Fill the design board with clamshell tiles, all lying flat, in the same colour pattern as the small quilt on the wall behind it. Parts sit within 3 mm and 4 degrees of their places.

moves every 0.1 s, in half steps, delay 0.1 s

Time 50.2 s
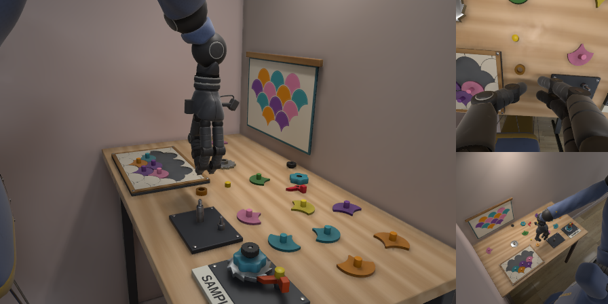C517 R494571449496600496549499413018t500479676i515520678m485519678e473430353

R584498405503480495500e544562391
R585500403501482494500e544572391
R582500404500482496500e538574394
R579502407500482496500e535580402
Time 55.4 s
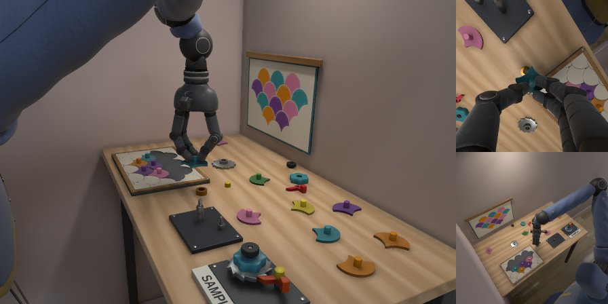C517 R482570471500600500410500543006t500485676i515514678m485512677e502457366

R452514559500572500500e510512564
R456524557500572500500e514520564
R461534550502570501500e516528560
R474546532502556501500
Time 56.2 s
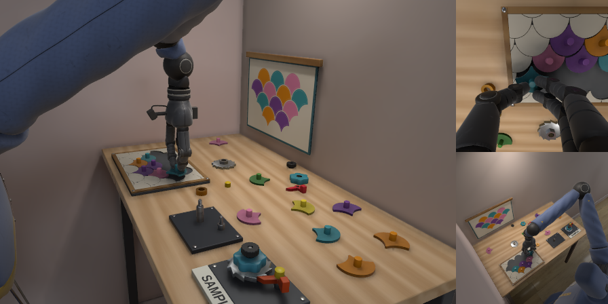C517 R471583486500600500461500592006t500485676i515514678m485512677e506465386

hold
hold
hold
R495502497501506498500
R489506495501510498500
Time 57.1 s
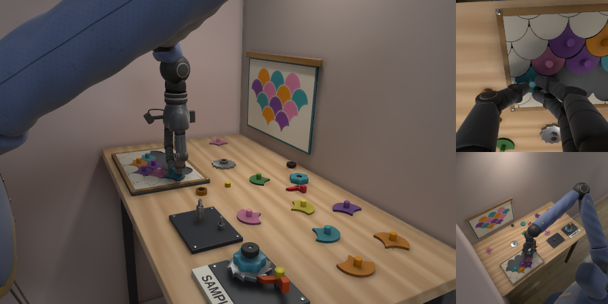C517 R470586485501600501465499594006t500485676i515514678m485512677e507467387

R497506501500498500500i500495498
R497504501500496500500
hold
hold
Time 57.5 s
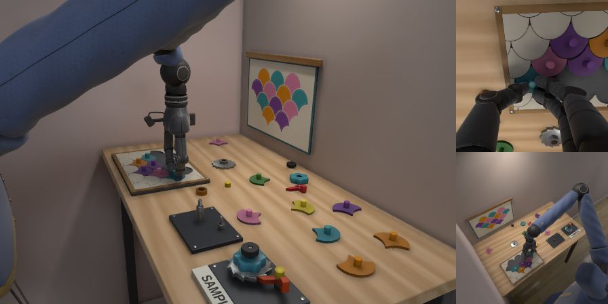C517 R470587485500600501463499593005t500485676i515514678m485512677e508467387

R497498501500496500500t500502500i500496499
R497498501500492500500t500501500i500499500
R499498502501492498500t500499500i500501500m500501500
R499496502t500498500i500502500m500503500e496496498
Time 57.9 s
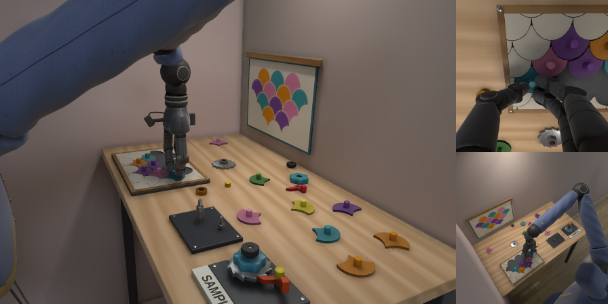C517 R470587485500600501460499591006t500485676i515514678m485512677e507467387

R497490501500504500500t500496500i500503500m500504500e495494496
R498480499500508500500t500495500i500504500m500505500
R509462495500502500500i500504500
R527448490500494500500m500504501
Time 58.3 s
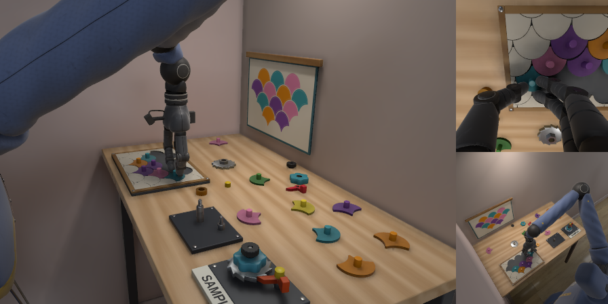C517 R471584485501600501462499592014t500480677i515518678m485516677e506464385

R561452478500486500500
R593466466500480500500e500494434
R606482461500480500500e503500437
R609490460498480499500m500501500e506508445
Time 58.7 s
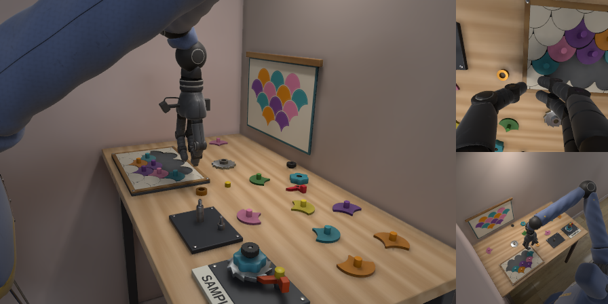C517 R487575479500600501451499587018t500479677i515520678m485519678e506463371

R609496460499478497500e507512452
R611498461499478497500e507512457
R611498461499478497500e506512463
R611498461499478497500e504510469
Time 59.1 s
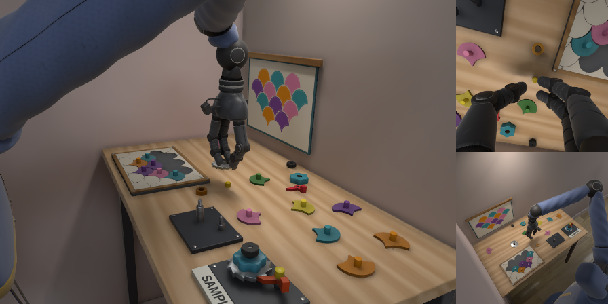C517 R512575470499600501437499578019t500479677i515520678m485520678e507465361

R611496461499478497500e503508475
R609496460499478497500e504508482
R611498461499480497500e503508488
R611498461500480496500e504508495
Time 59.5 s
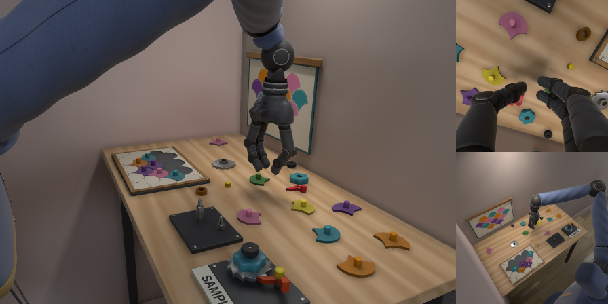C517 R537575461499600500425499566019t500479677i515520678m485520678e507466357

R611498461500478496500e505508503
R608500462499478497500e507510510
R603504464499478497500e509512518
R597508466500480496500e510514520
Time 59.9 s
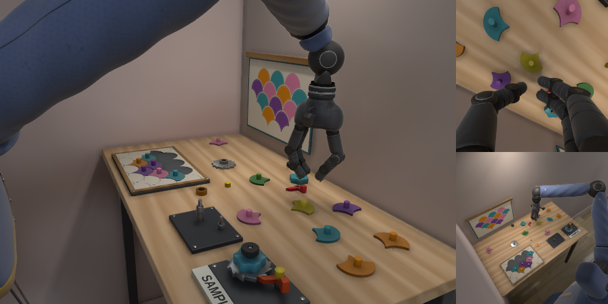C517 R562575452498600500415498553019t500479677i515520678m485520678e508468358

R576516474500484496500
R550522483499490497500
R526518492499494497500
R507512499
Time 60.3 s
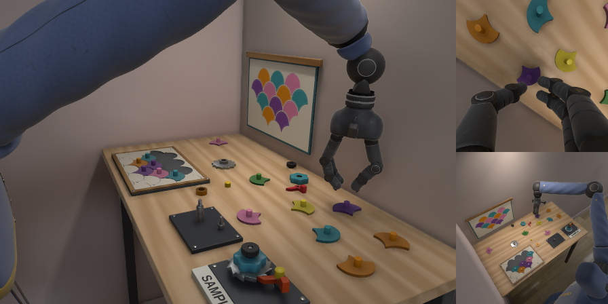C517 R577579447499600500410499544019t500479677i515520678m485520678e510471360

R497504501
hold
hold
hold
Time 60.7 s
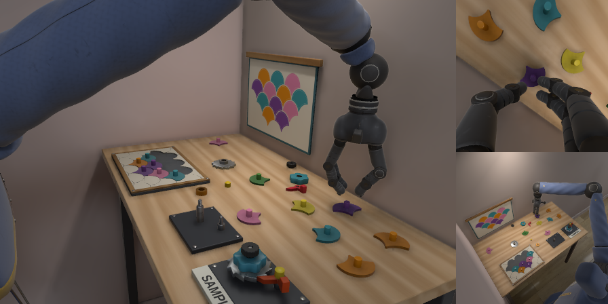C517 R577581447500600500410500543019t500479677i515520678m485520678e511471360

hold
hold
R497496501
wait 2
R497504501
R495514502498500499500
R495520502
R496522500i500499500
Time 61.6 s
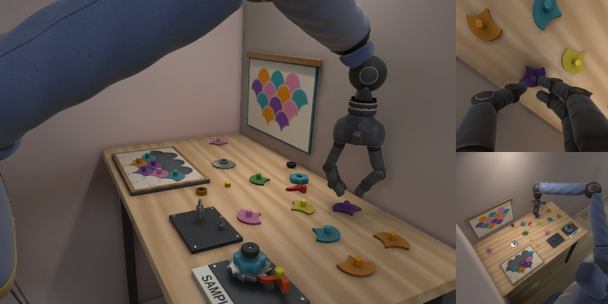C517 R577583447500600499410500543019t500479677i515520678m485520678e511473361

R498520499t500503499i500497499m500498499
R497516501501500498500t500503500i500496500m500497500
R497508501t500504500i500494500m500496500
R497504501t500504501m500496501
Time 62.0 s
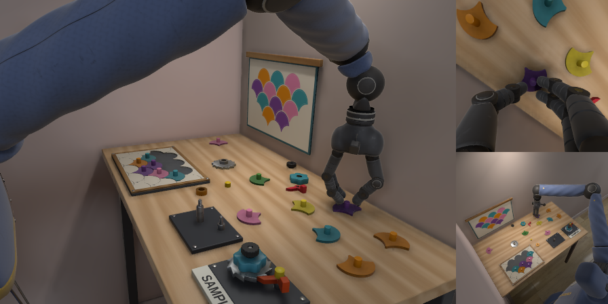C517 R577588447501600499410501543014t500481676i515517678m485518678e513475360

R497500501t500500501i500499499m500501500
Rt500503499i500497499m500497499
Rt500504498i500497499
Ri500496499
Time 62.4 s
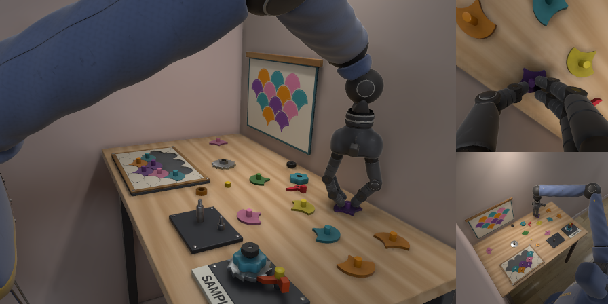C517 R577589447501600500410501543009t500484677i515514678m485515678e513475360

R497494501
R497488501
R495476502500502500500
R489456506500506500500e492482507
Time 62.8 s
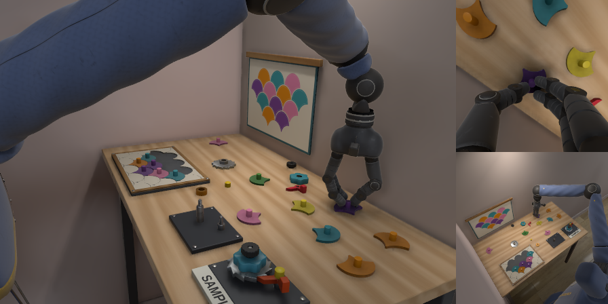C517 R577587447501600500410501543007t500485676i515514678m485514677e512475360

R476440513500512500500e487472509
R445436534500520500500
R417446554498524499500
R402464564497526501500
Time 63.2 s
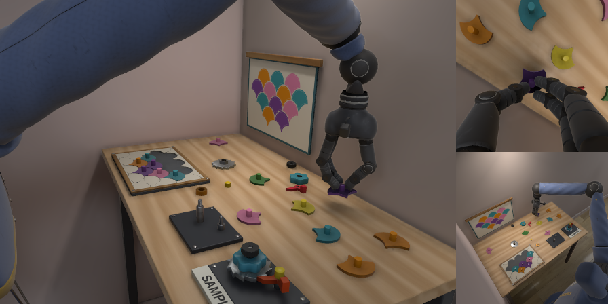C517 R569576452501600500415501553007t500485676i515514678m485513677e509468361

R395482570499526502500e496492527
R393494569499528502500e498496528
R391496568499528502500e502500534
R393498569501526503500e502500538
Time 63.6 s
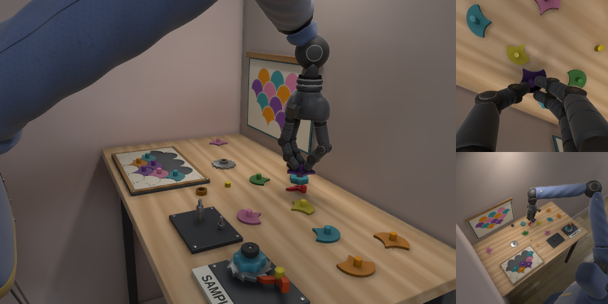C517 R546572467502600499428502570007t500485676i515514678m485513677e508465367

R392500571501526503500e486478549
R390498570501528503500e483476556
R390496570499528502500e492490556
R393498569501526503500e498502556
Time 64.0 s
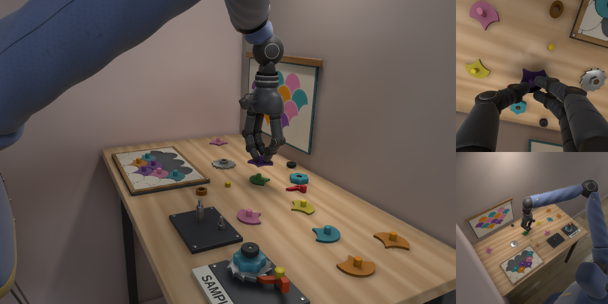C517 R522572483501600499444502583007t500485676i515514678m485513677e504461379

R393500569501526503500e496506560
R395500570499526502500e494506565
R392498571500526500500e491504571
R392496571502526501500e489502572
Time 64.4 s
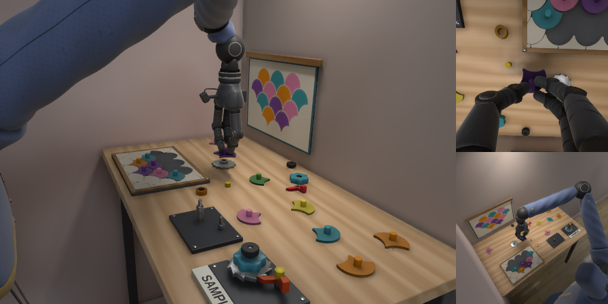C517 R499572498501600499462502593007t500485676i515514678m485513677e501460394

R393498569501528503500e468482573
R394498567501528503500e459478578
R394498567500526500500e470496579
R395500570500526500500e477510582
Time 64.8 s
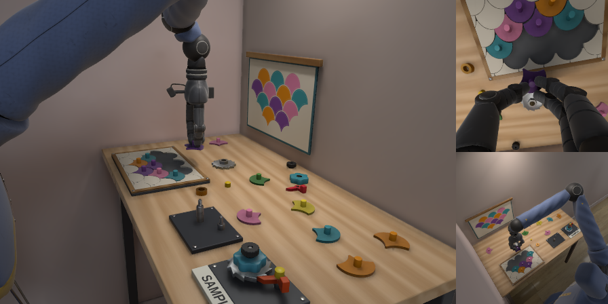C517 R472572515501600499485501599007t500485676i515514678m485513677e493456412

R395506570502526501500e475516583
R404516563502526501500e477522578
R416526553501526503500t500502500i500496499e483528574
R445536534501520503500
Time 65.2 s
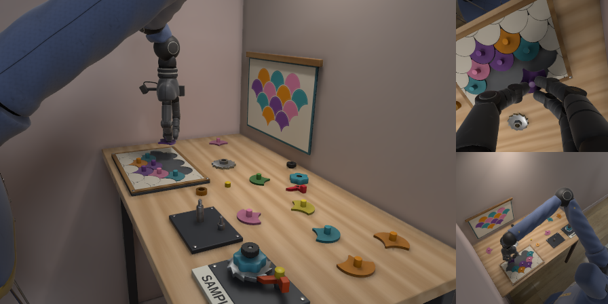C517 R453575528501600499503501600007t500485676i515514678m485513677e487460430

R470542517502514501500
R490530507
R497516501500502500500t500503499i500495498m500499500
R498504499
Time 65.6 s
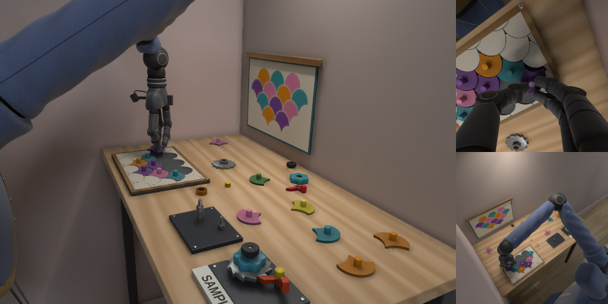C517 R448583532500600499512501599007t500484677i515513678m485513677e488465435

hold
hold
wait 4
R498500499
hold
